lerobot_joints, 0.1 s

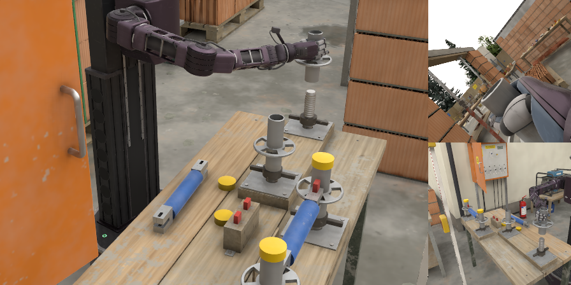R joints 83 2 -97 78 143 25 30, 547 284 1077, -6 100 3, 99 6 9, 10, tips 13 26 102, 18 54 103, 4 45 101, -10 48 100, -23 78 90. Torso joints 630. Base. Camera 1423 -1482 1744, -52 70 -48, 80 60 1
{"j1.pos": 82.7, "j2.pos": 1.7, "j3.pos": -97.4, "j4.pos": 78.3, "j5.pos": 142.6, "j6.pos": 24.8, "j7.pos": 29.6, "grip.pos": 13, "thumb_x.pos": 13.0, "thumb_y.pos": 26.2, "thumb_z.pos": 102.1, "index_x.pos": 17.6, "index_y.pos": 54.0, "index_z.pos": 103.5, "middle_x.pos": 4.3, "middle_y.pos": 44.6, "middle_z.pos": 100.6, "ring_x.pos": -10.2, "ring_y.pos": 47.7, "ring_z.pos": 100.0, "little_x.pos": -22.7, "little_y.pos": 78.4, "little_z.pos": 90.4, "t1.pos": 629.6, "forward.pos": 0.0, "left.pos": 0.0, "turn_left.pos": 0.0}

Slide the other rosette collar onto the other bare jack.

{"j1.pos": 81.3, "j2.pos": 1.0, "j3.pos": -98.3, "j4.pos": 77.4, "j5.pos": 142.3, "j6.pos": 26.1, "j7.pos": 28.8, "grip.pos": 0, "thumb_x.pos": 18.1, "thumb_y.pos": 56.2, "thumb_z.pos": 89.8, "index_x.pos": 17.2, "index_y.pos": 37.8, "index_z.pos": 98.8, "middle_x.pos": 4.3, "middle_y.pos": 43.2, "middle_z.pos": 99.9, "ring_x.pos": -10.0, "ring_y.pos": 44.1, "ring_z.pos": 98.9, "little_x.pos": -22.7, "little_y.pos": 78.8, "little_z.pos": 90.0, "t1.pos": 629.9, "forward.pos": -0.2, "left.pos": -0.2, "turn_left.pos": 0.0}
